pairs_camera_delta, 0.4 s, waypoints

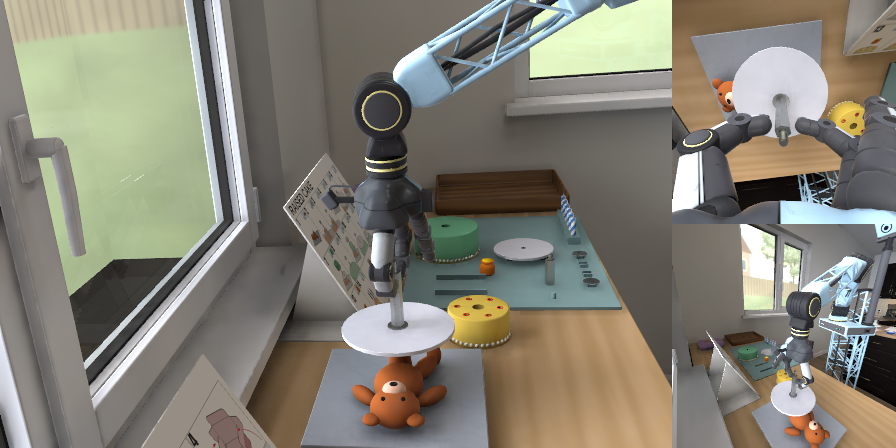R 91 92 1089, 10 93 35, 31 -36 88, 28, tips 0 -27 157, 30 109 169, 0 24 160, -30 111 168. Camera 1398, -9 -95 -31

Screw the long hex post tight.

position x=-2 y=+0 z=+0 rotation rx=-3.3 ry=-40.1 rz=-12.8 grip=-2 thumb thumb_x=+0 thumb_y=+2 thumb_z=+0 index index_x=+0 index_y=+16 index_z=-12 middle middle_x=+0 middle_y=+0 middle_z=+0 ring ring_x=+0 ring_y=+13 ring_z=-10
